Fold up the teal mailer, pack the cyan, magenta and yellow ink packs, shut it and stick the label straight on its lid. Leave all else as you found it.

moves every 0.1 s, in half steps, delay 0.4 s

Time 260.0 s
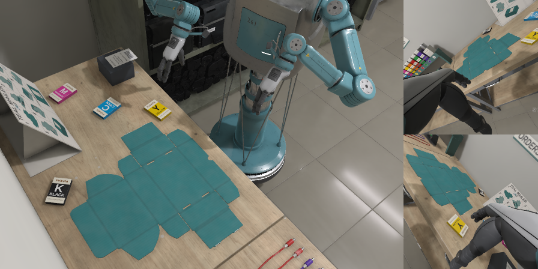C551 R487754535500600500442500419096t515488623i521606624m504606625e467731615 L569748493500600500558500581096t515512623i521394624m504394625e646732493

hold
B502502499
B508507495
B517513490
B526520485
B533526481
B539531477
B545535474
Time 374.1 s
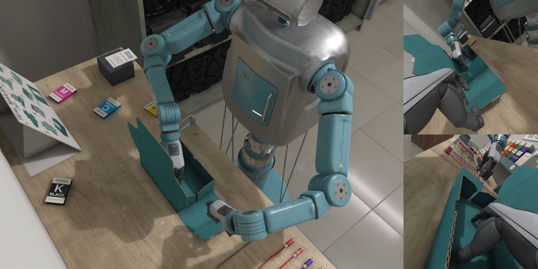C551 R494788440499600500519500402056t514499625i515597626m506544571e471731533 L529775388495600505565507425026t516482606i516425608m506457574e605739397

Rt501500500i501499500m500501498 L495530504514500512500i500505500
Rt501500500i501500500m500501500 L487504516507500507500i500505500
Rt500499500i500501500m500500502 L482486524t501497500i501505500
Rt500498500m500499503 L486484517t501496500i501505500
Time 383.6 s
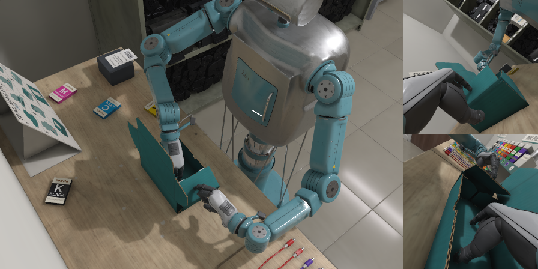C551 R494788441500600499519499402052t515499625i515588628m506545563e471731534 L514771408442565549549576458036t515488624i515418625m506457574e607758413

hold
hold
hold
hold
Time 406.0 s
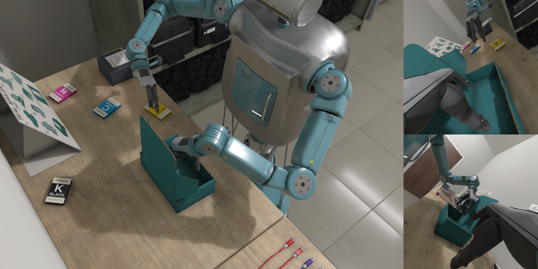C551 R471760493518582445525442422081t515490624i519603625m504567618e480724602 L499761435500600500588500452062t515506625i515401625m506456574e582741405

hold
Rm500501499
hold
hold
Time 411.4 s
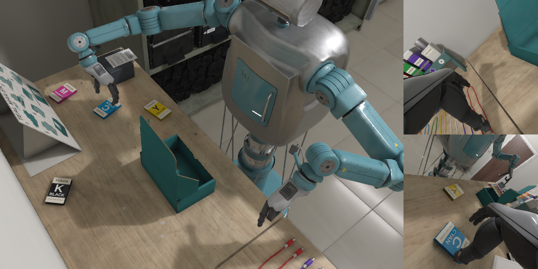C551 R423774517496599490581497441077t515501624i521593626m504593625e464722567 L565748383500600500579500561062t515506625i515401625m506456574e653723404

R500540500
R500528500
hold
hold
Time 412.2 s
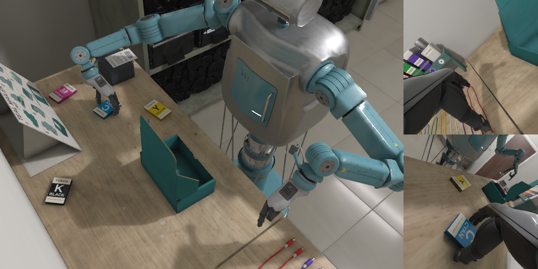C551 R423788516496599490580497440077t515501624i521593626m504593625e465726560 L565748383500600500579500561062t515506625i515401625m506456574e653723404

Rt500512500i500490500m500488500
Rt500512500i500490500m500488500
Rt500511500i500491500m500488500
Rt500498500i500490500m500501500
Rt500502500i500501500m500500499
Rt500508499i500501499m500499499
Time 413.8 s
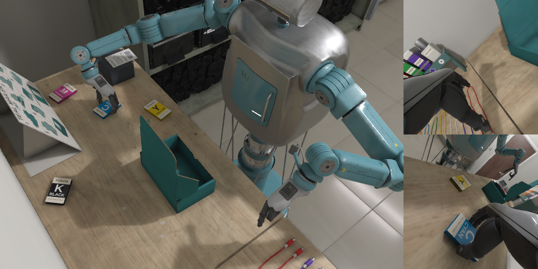C551 R423788516496599490580497440055t515512624i521582625m504581625e465726560 L565748383500600500579500561062t515506625i515401625m506456574e653723404

R518404491501510498500
R537424481501518498500
R553444471500526500500
R572464461500536500500
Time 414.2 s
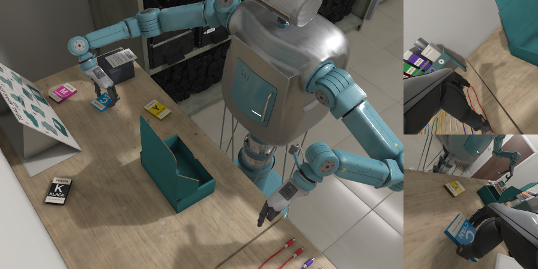C551 R423774516495599490580498440055t515512624i521582625m504581625e464723565 L565748383500600500579500561062t515506625i515401625m506456574e653722404

R586476454498542499500
R594488450498546499500e523492563
R595494448498548499500e518488548
R596500446498548499500
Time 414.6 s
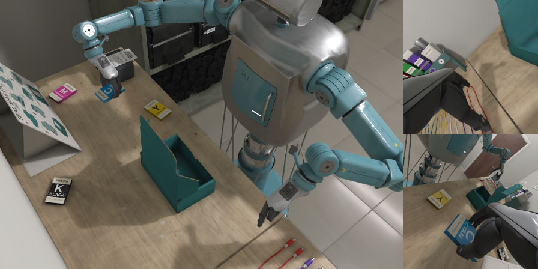C551 R431760511493599492570499428055t515512624i521582625m504581625e465719576 L565748383500600500579500561062t515506625i515401625m506456574e653722404

R594502445498546499500
R591502443498546499500
R588500441498548499500
R584500439498548499500
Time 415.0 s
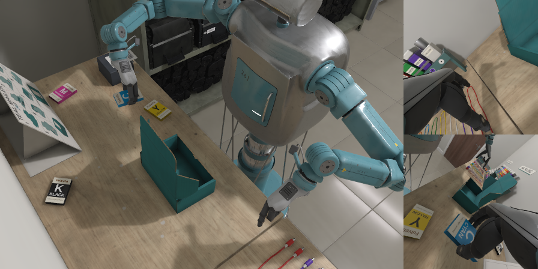C551 R451757501491599495542499409055t515512624i521582625m504581625e470717588 L565748383500600500579500561062t515506625i515401625m506456574e653722404

R578498437498548499500
R571498434498548499500
R564500430498550499500
R559498426497550501500
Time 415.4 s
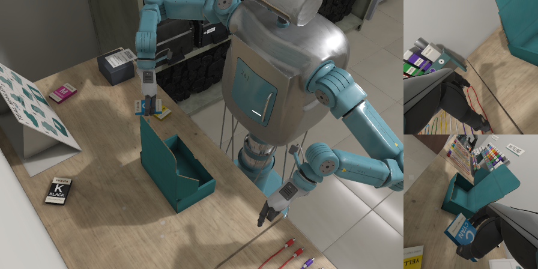C551 R470757490489599498510499400055t515512624i521582625m504581625e469719587 L565748383500600500579500561062t515506625i515401625m506456574e653722404

R553498425497548501500
R546500420500548500500
R538504417500548500500e533512361
R530504412500548500500e542502369
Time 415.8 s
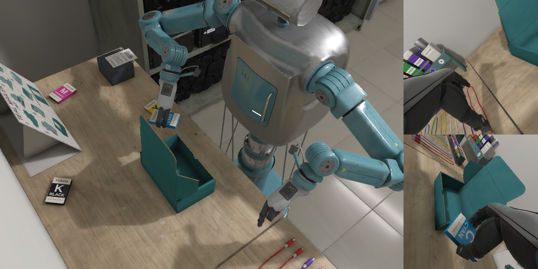C551 R484757476489599501475498403055t515512624i521582625m504581625e467728567 L565748383500600500579500561062t515506625i515401625m506456574e653722404

R523506412500546500500e543486382
R516514415500542500500e536468399
R507526425499536502500e531466422
R502544443499526502500e531490451
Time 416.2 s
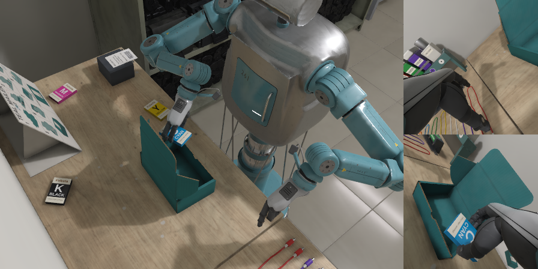C551 R493758459490599504443498418055t515512624i521582625m504581625e471734538 L565748383500600500579500561062t515506625i515401625m506456574e653722404

R500560464498516499500e528516476
R499576483498508499500e521532497
R499582494e514536507
R501578498e512532511
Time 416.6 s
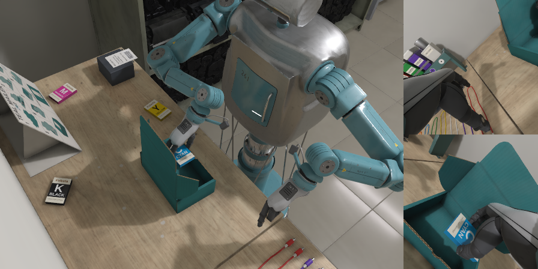C551 R496762442491599507422498438055t515512624i521582625m504581625e479729516 L565748383500600500579500561062t515506625i515401625m506456574e653722404

R500564500
R500548500
R499534502
R500516500
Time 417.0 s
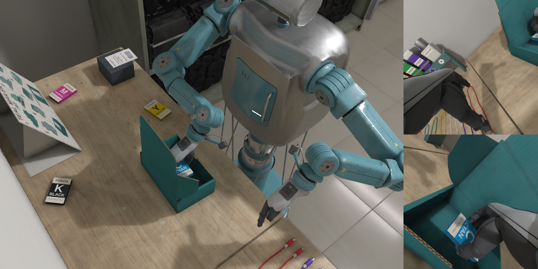C551 R496777438492599508418498442055t515512624i521582625m504581625e484734513 L565748383500600500579500561062t515506625i515401625m506456574e653722404

hold
hold
hold
hold
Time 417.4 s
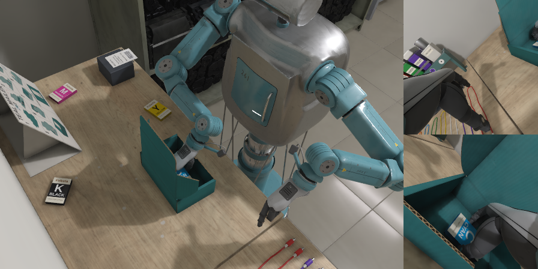C551 R496787438492599507419498442055t515512624i521582625m504581625e486738515 L565748383500600500579500561062t515506625i515401625m506456574e653722404

hold
R502498501
hold
R500500500
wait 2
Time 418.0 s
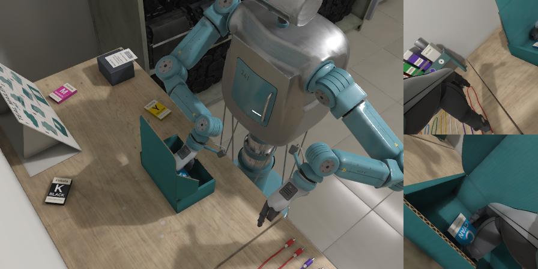C551 R496787438492599507419497442055t515512624i521582625m504581625e486738515 L565748383500600500579500561062t515506625i515401625m506456574e653722404

Rt501510500i499495500m500495500
Rt500505500i500498500m500498500
Rt500499500i501500500m500501500
Ri500501500
Rt500499500i500502500m500502500
Rt500498500i500502500m500502500
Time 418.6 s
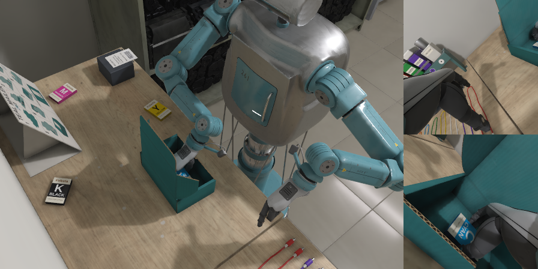C551 R496787438492599507419497442055t515512624i521582625m504581625e486738515 L565748383500600500579500561062t515506625i515401625m506456574e653722404

Rt500496500i500504500m500504500
Rt500494500i500506500m500506500
hold
Rm500503500
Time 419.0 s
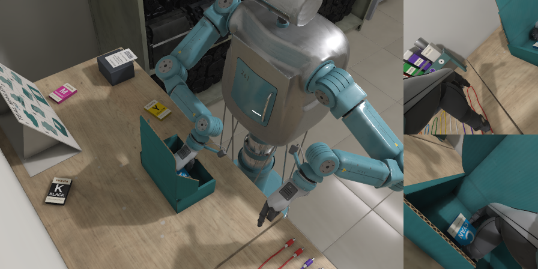C551 R496787438492599507419497442059t515510624i521584625m504583625e486738515 L565748383500600500579500561062t515506625i515401625m506456574e653722404

hold
hold
hold
hold
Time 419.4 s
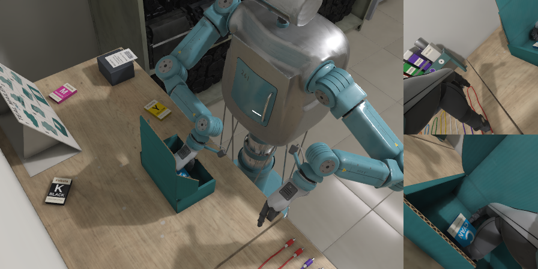C551 R496787438492599507419497442070t515504624i521589625m504589625e486738515 L565748383500600500579500561062t515506625i515401625m506456574e653722404

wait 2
R500452500t500497500i500503500m500504500
R502406501
R502390508e479454488
R503402521500502500500e473446494
R502424544500506500500e462444511
R502446569498508499500e456446526
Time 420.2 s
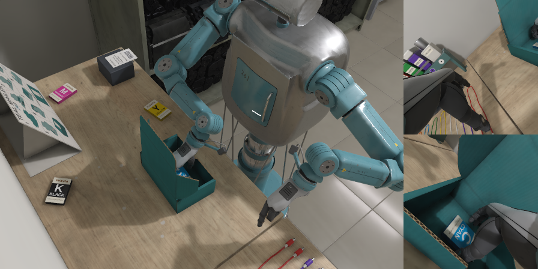C551 R496780438492599507419497442075t515502624i521592625m504592625e486737515 L565748383500600500579500561062t515506625i515401625m506456574e653722404

R502468590497510501500e449448543
R497482606497512501500e448446557
R477490610498516499500e448442571
R456492605498520499500e449436584
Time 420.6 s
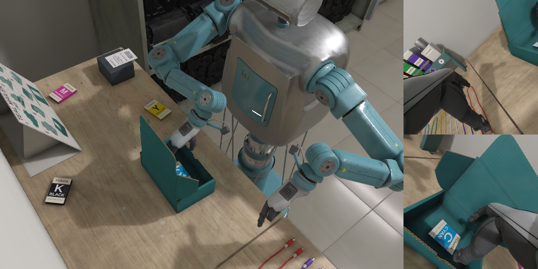C551 R497762445492599506417497444078t515501624i521593625m504594625e480727514 L565748383500600500579500561062t515506625i515401625m506456574e653722404

R437496598497522498500e454430594
R422498588497524498500e463432603
R408500576497524498500e475454609 L500500500
R400500563496524499500e487480606
